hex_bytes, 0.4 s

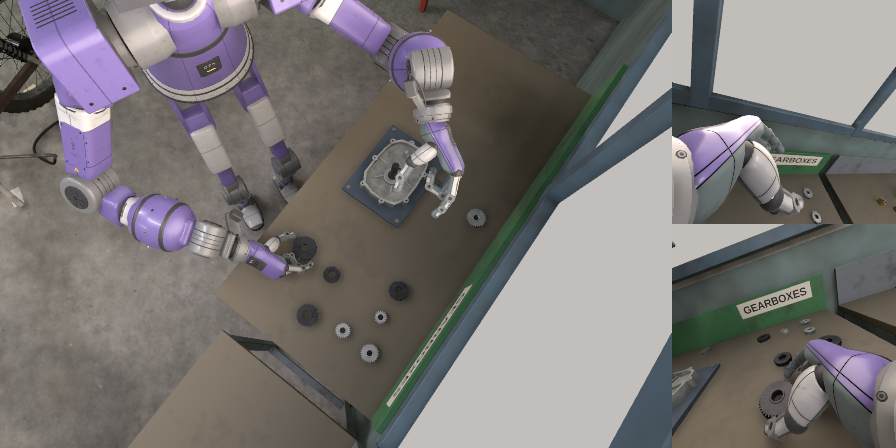R -92 1066 234, 65 64 42, 55 0 -84, 44, tips 15 6 124, 15 87 125, 6 43 74, -10 40 66. L 142 777 264, -47 58 -67, -82 0 58, 43, tips 15 -7 124, 15 -87 125, 6 -43 74, -10 -40 66. Base. Camera 1081, -1 96 27, 100 1 0

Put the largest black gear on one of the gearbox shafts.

7F67FE8678008008009077F28248017F97CC8008008008008008008008008008008008008008AD800800800800800800800800800800800800800800800
